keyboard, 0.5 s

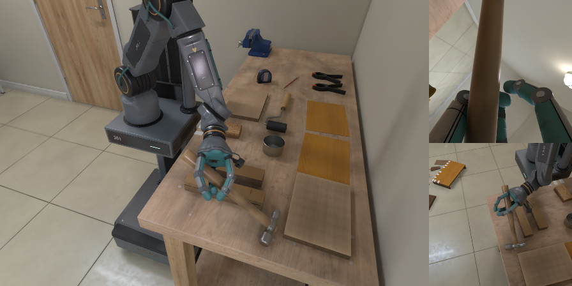R -4 472 387, -1 30 -95, 14 -94 -30, 6, tips 0 7 132, 12 7 147, -12 5 147. Camera 1502, 0 63 77, 100 0 0

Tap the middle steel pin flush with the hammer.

> a13 r8 s11 i12 e5 l4 z3 middle 2 7 0
